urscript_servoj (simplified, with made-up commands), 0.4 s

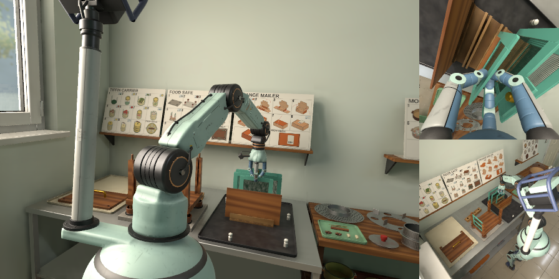R joints 20 46 66 3 61 -20, 599 -212 184, 3 0 -100, 100 -1 3, 1, tips 0 -11 146, 5 4 146, -6 5 145. Torso joints 307. Base. Camera -627 -283 533, 96 25 -14, 26 -97 5
servoj([0.3442, 0.8083, 1.1494, 0.0513, 1.0668, -0.3533])
rq_move(254)
set_thumb([0.000, -0.011, 0.146])
set_index([0.005, 0.004, 0.146])
set_middle([-0.006, 0.005, 0.145])
set_torso([0.307])
set_base([0.000, 0.000, 0.0000])

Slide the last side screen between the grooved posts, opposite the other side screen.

servoj([0.3443, 0.7830, 1.1217, 0.0469, 1.1222, -0.3449])
rq_move(223)
set_thumb([0.000, 0.010, 0.134])
set_index([-0.018, -0.011, 0.126])
set_middle([0.017, -0.010, 0.126])
